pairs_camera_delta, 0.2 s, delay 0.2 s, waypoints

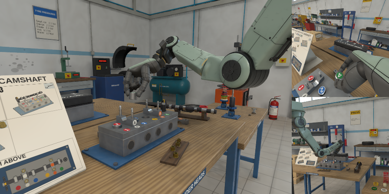R -49 -18 735, -20 93 -32, -93 -7 37, 13, tips 20 34 148, 20 79 150, 9 54 76, -14 52 68. Camera 1138, -1 -99 -17

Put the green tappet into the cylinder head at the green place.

position x=+80 y=-15 z=+34 rotation rx=+3.6 ry=-8.3 rz=-3.0 grip=-13 thumb thumb_x=+2 thumb_y=+17 thumb_z=-5 index index_x=+2 index_y=-17 index_z=-4 middle middle_x=+0 middle_y=-1 middle_z=+1 ring ring_x=+0 ring_y=+0 ring_z=+0
